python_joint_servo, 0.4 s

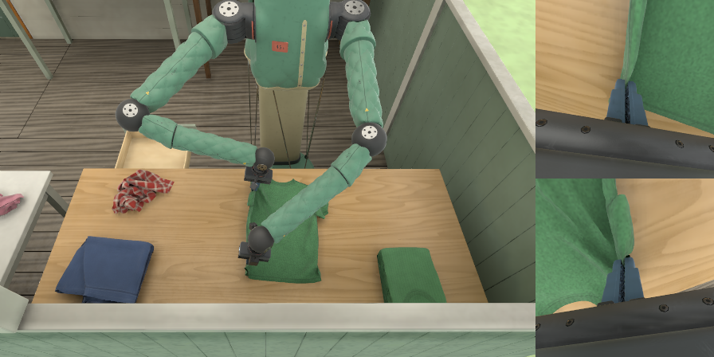R joints 75 43 -105 122 66 -86 87, 571 -159 888, -2 -19 -98, -6 -98 19, 3. L joints 78 4 -104 59 96 -61 -131, 900 -176 873, -2 -22 -98, 7 97 -22, 3. Torso joints 814. Base. Camera 1387 -121 2116, -57 1 -82, 2 100 1
right.servo_j([1.310, 0.754, -1.839, 2.122, 1.147, -1.494, 1.520])
right.gripper.move(0.003)
left.servo_j([1.367, 0.075, -1.810, 1.029, 1.670, -1.070, -2.286])
left.gripper.move(0.003)
torso.move(0.814)
base.move(0.000, 0.000, 0.000)

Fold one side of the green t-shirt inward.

right.servo_j([1.336, 0.584, -1.884, 2.048, 1.191, -1.672, 1.620])
right.gripper.move(0.002)
left.servo_j([1.311, 0.184, -1.716, 1.099, 1.730, -0.976, -2.392])
left.gripper.move(0.001)
